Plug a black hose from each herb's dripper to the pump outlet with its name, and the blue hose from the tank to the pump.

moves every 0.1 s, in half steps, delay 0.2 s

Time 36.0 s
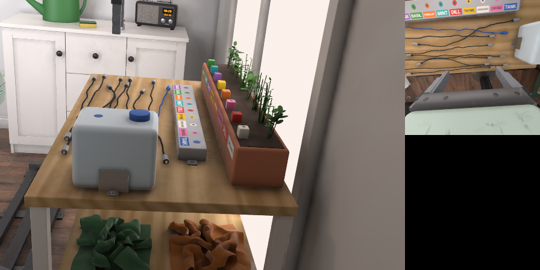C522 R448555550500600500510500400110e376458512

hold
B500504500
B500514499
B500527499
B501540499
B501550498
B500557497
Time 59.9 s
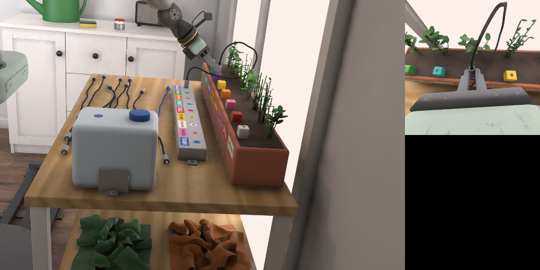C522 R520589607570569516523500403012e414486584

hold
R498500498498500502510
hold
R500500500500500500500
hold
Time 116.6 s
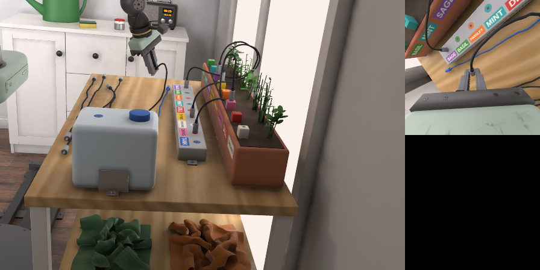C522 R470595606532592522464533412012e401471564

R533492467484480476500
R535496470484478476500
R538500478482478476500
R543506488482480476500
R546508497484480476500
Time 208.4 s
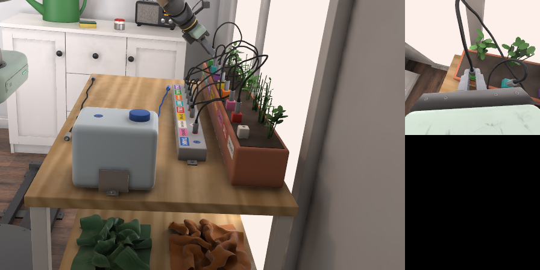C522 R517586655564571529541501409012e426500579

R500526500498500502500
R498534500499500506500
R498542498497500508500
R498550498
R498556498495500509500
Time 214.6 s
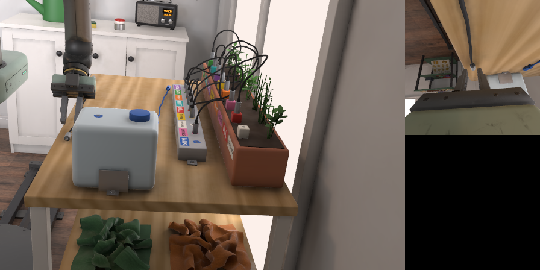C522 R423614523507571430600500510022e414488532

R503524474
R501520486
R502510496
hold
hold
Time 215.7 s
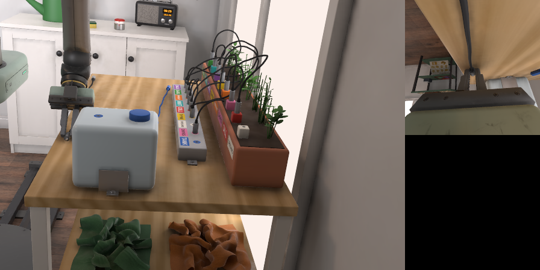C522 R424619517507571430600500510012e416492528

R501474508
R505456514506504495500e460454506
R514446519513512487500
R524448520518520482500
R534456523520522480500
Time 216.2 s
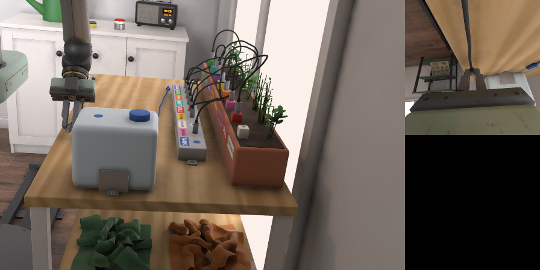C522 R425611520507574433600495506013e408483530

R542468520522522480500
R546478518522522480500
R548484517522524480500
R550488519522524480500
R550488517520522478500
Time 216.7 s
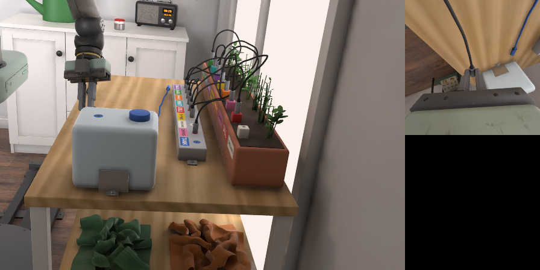C522 R436603525509584447596478481012e397473531

R550488517520522478500e487498487
R550488517522524480500
R550490515522522480500
R548488515522522478500
R548488515522522478500
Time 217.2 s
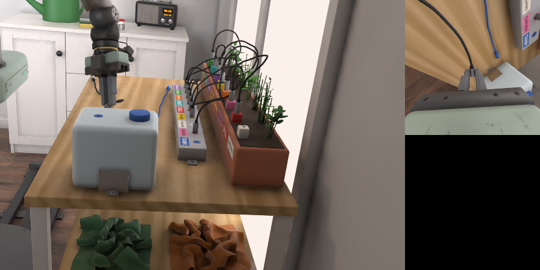C522 R451599530518591463581465453012e393473529

R548488515522522480500
R548490517522522480500
R548490515520522480500
R548490515520524480500e503504490
R548490515522522478500
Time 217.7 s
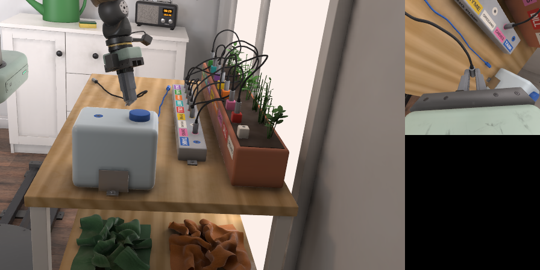C522 R463596534528593475563462432012e393473527

R546488514522522478500
R546490514522522480500
R546490516522522480500
R548494513520524478500
R545496512520524478500e516512496
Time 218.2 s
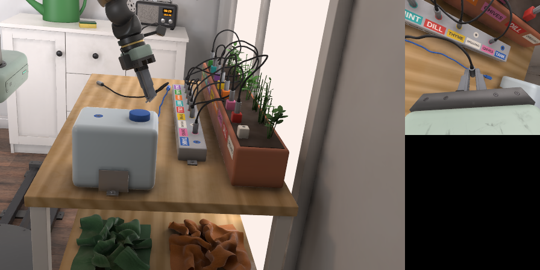C522 R478593538544589487537469412012e394474526

R547500509522522480500
R547504505522522480500
R547508505522522478500
R547510503522524478500
R544514502522524478500
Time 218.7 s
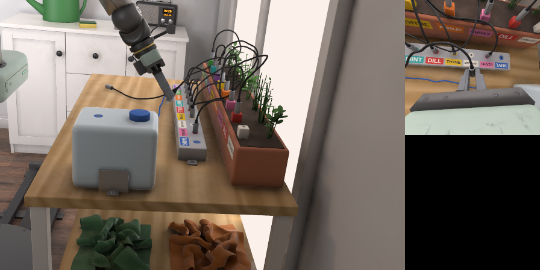C522 R489594540557582492514481403012e399480521

R542520502522524478500
R540526498518520480500
R538534498515514486500
R530534499509508491500
R520526498
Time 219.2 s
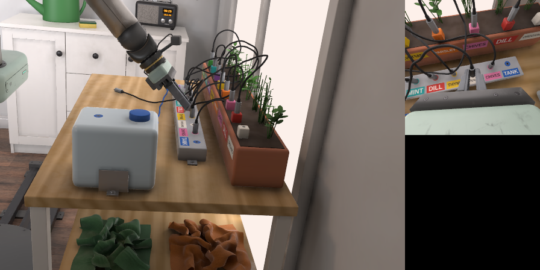C522 R501601540570572494493498400012e405499504

R508514499
hold
hold
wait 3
R500502500499500494500
R502502500499500486500
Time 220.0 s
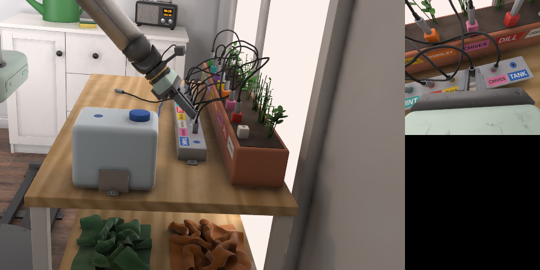C522 R503604540571570494492500400012e407504502

R502500500498500476500
R502498500499500470500
R502498500500500476500
R500500502500500484500
R499508508499498488500e483586453
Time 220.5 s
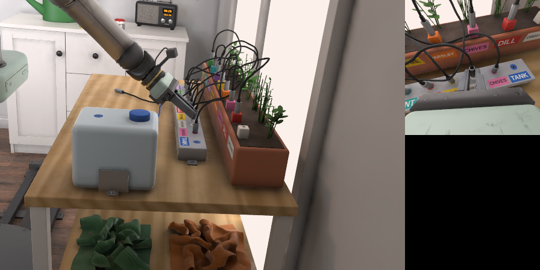C522 R504605540582556493491500400012e405517492

R499506506499498490500e458654424
R502498498499500492500e447686431
R502494496499502492500e445682455
R501496494e458638480
Re479564494
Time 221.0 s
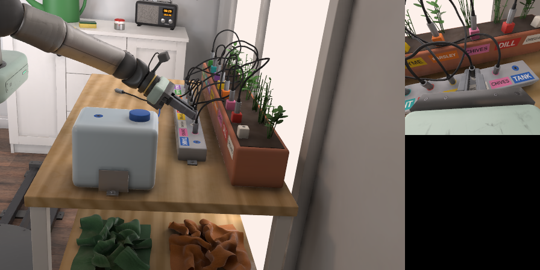C522 R504605541587549493492500400012e395554478

hold
hold
hold
R500502502e490540501
R500502500e480578506
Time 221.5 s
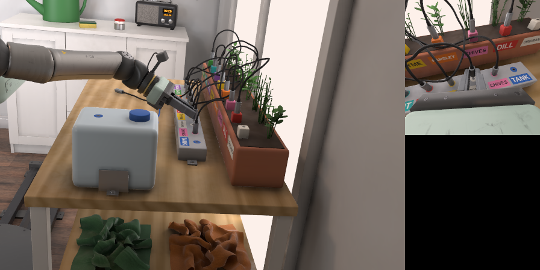C522 R504604540588547492491500400012e393562478

Re484558506
hold
hold
R500492500
R500484500
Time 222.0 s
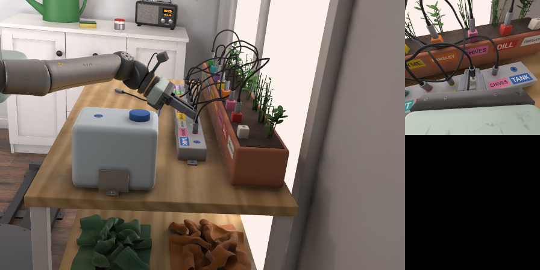C522 R504605540588547492491500400012e390573479

R498480500
R500478500
R500482500
R500488502
hold
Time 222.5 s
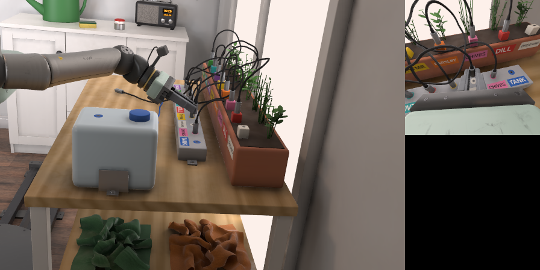C522 R504600540588547492491500400012e391569478

hold
hold
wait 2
R500518498502500498500
R500522498502500496500
R500512500
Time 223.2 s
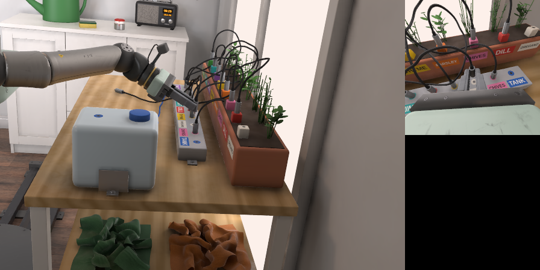C522 R504600540588547492491500400012e390570478

hold
hold
hold
R500492500
R500484500
R500480500
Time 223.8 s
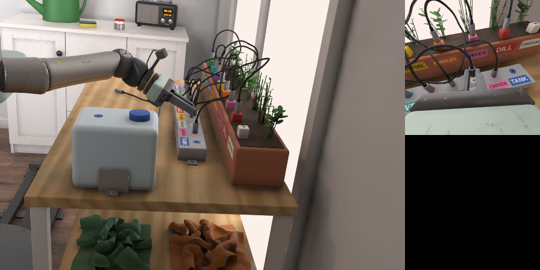C522 R504602540589546492491500400012e390571478

R500480502
R500482502
R500488500
R500494500
hold
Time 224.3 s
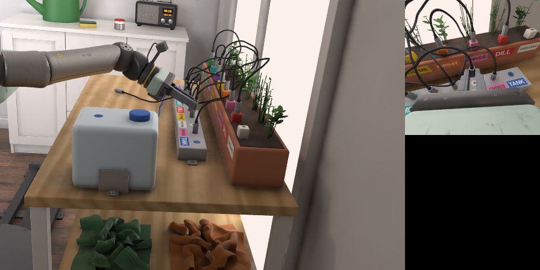C522 R504597540589546492491500400012e391568478

hold
hold
hold
R500522500498500498500
R500526498
hold
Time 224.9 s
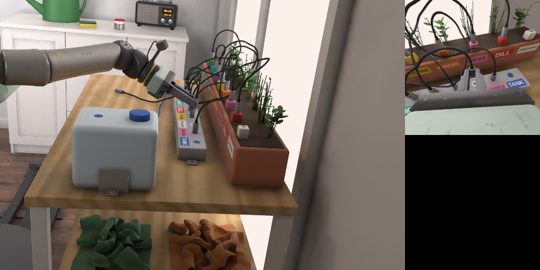C522 R504599540589545492491500400012e391569478

hold
hold
hold
R500502500502510502500e519476504
R500504500502520504500e535468513
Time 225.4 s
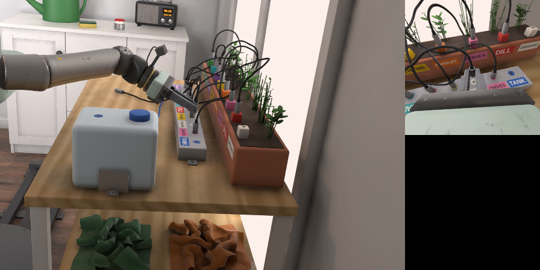C522 R504600540589545492491500400012e390570478

R502504502501528506500e548470521
R502506500503534508500e557478532
R502506500503534506500e556478535
R500504498501530506500e549468531
R500502498500522504500e539468526
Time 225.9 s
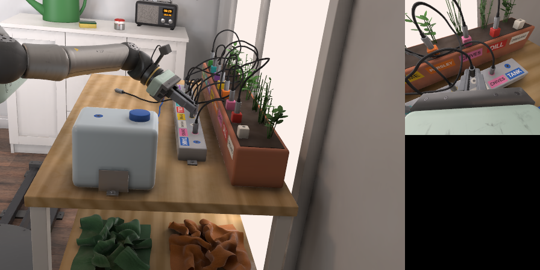C522 R504601540581550469464501407012e403563484

R502502500500514504500e526474518
R500502500500506502500
R500502500
hold
hold
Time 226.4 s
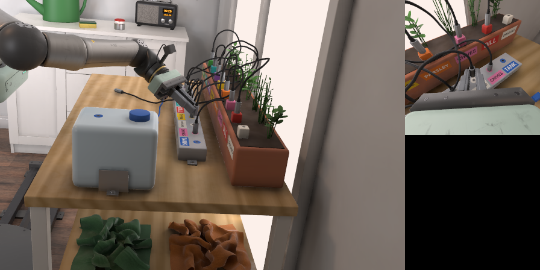C522 R504602540577552462455500411012e409558488

hold
Re504478502
Re511442505
Re515418513
Re516408519
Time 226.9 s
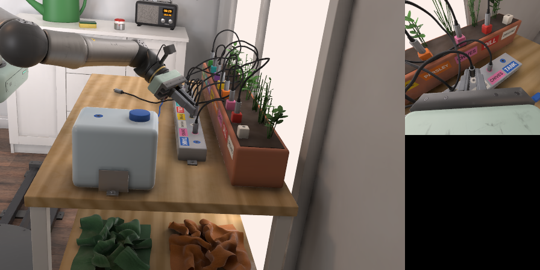C522 R504602540577551462455500410012e410552489

Re517408526
Re517408534
Re516412541
Re515416547
Re513422551
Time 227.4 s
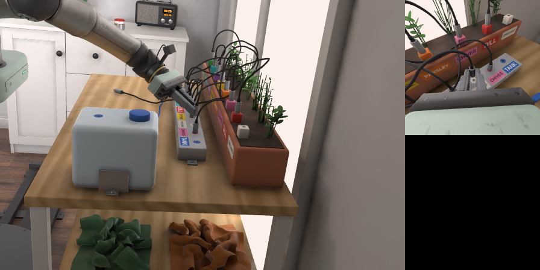C522 R504602540577551462455500410012e415527497

Re514426557
Re512430559
Re510436563
Re508446560
R500498500e504466538
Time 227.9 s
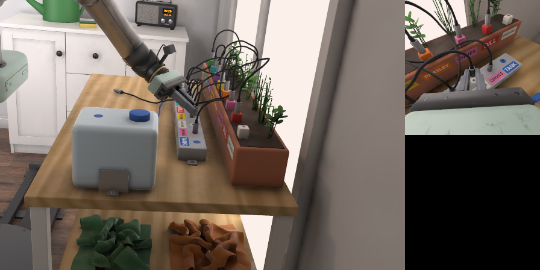C522 R504602539577551462456500410012e418508512

hold
hold
hold
R500502500
R500504500498500496500
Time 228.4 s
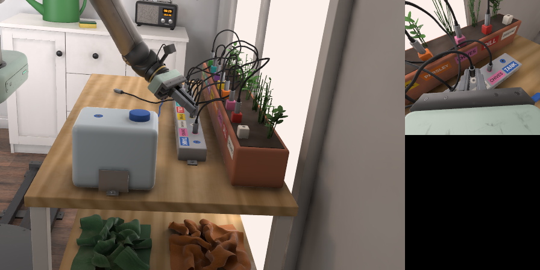C522 R504602539577552462455500411012e419504517

R498508500495500492500
R496510500495500490500
R498510500495500488500
R498508502495500490500
R498506502497500494500
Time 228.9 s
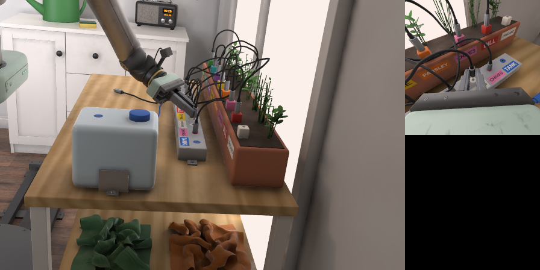C522 R504604539580545460455500411012e421508517

hold
hold
hold
hold
hold
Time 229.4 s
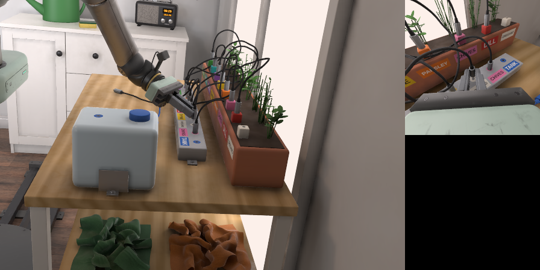C522 R503604540581542460455500410012e422509517

R500504500
R502510500
R502512500498500500500
R500512500
R500514500
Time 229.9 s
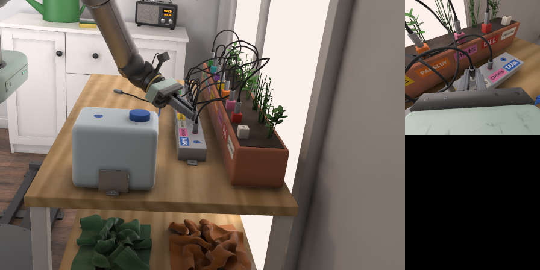C522 R504606540581542459455499411012e423511518

R500518500
R500524500502500504500
R500530498
R500534500503500508500
R500530500
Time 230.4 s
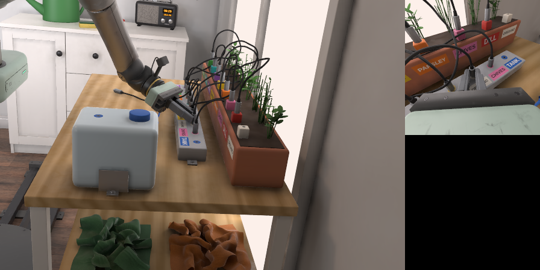C522 R504609540581541459455500411012e424514517

R500520500
R500512498503500506500
R500506498
R500502498500500504500
R500500500500500502500
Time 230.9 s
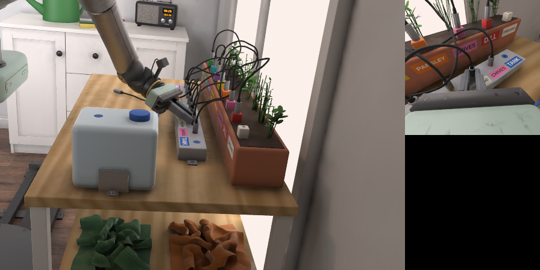C522 R504609540581542459455500411012e424514518

hold
hold
R500500500500500500510
hold
hold
hold
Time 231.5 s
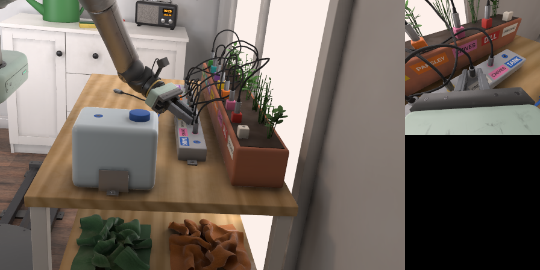C522 R504609540581542459455500411022e424513518

R492494503
R477486510
R459470512502500504500
R443452510507500511500
R440442498512502521500
R449440489515502529500
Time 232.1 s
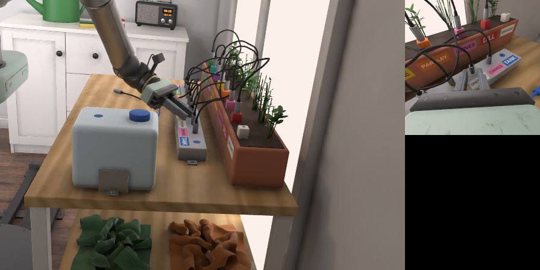C522 R497604542580545460455500411022e419505517

R454448499517502534500
R452460523519502534500
R454476545519502534500
R460494560519502534500
R467506568519502534500
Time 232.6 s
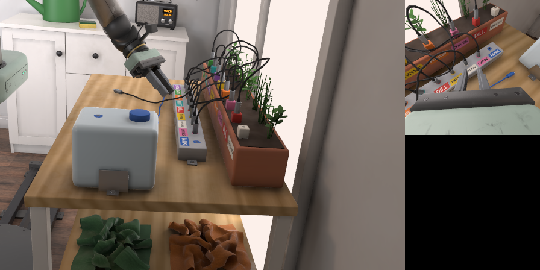C522 R481590546561573469453501411022e401482521

R469510569519502534500e507500507
R467510570519502534500e514512497
R467510568519502534500e519520490
R467508570519500534500e525528487
R467508568520500536500e529534485
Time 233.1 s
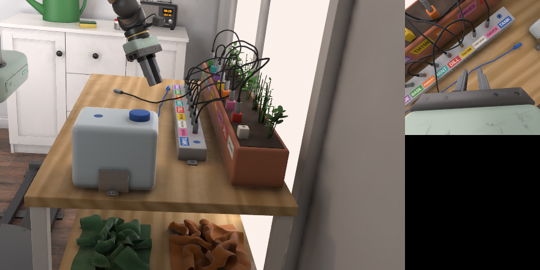C522 R472592564534593483451502413022e403482523

R467510568520502536500e535542486
R467510568519502534500e539546488
R467508568519502534500e539548490
R467508568519502534500e542552494
R467508570519502534500e542554498
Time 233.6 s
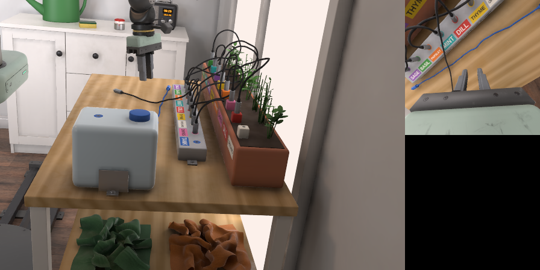C522 R464594581505600500450502413022e413493520

R467508568519502532500e540556502
R467508568519502532500e541560506
R468508567519502534500e541562510
R468510567519502534500e541566512
R468514565519502534500e540570514
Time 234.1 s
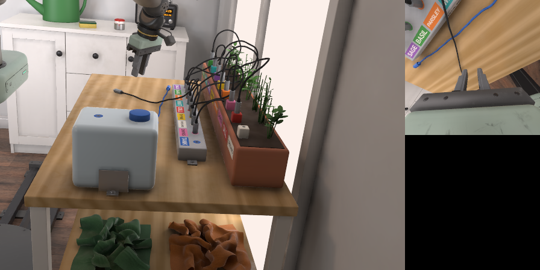C522 R455596600474595518448502415022e424508521

R470524559519502534500e538578514
R471540551519502532500e535588513
R476552539517502528500e529588509
R482556524512500523500e521578508
R489548511507500513500e513558505
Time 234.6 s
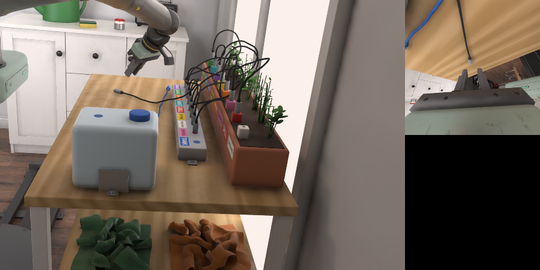C522 R447605617445575536446500416022e433530525

R492532505e506530503
R496518502
R500508500500500500500
hold
hold
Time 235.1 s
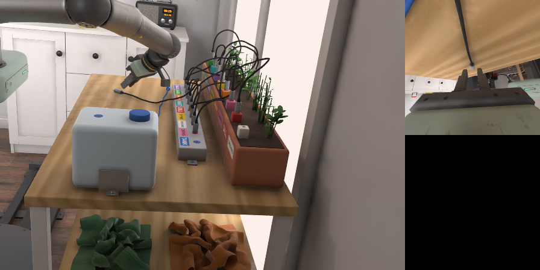C522 R445613619440571538446500416022e435538526

hold
hold
R489506507
R477512514500502500500
R470518519
R470522519
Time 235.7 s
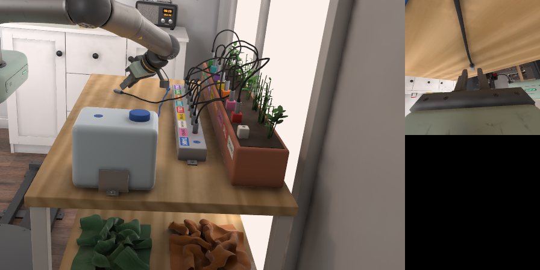C522 R443614621440570538446500416022e435539526

R477524514
R489520509
R496512502
hold
R500500500
